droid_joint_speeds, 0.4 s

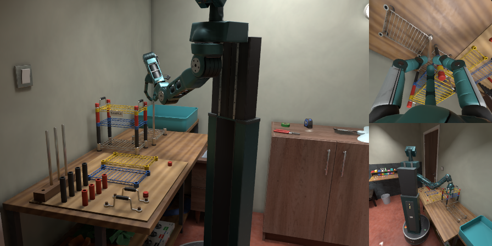R joints 98 54 84 -28 -104 -152, -49 -539 286, -1 0 -100, 79 62 -1, 13, tips 0 -16 152, 12 7 152, -12 7 152. Torso joints 661. Base. Camera 1051 931 603, -66 -71 -24, -74 67 2

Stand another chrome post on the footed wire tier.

[-0.28, 0.10, 0.27, -0.07, -0.28, -0.19, 0.79, 0.000, -0.016, 0.002, 0.015, 0.008, 0.002, -0.014, 0.008, 0.002, 0.000, 0.000, 0.000, 0.000]
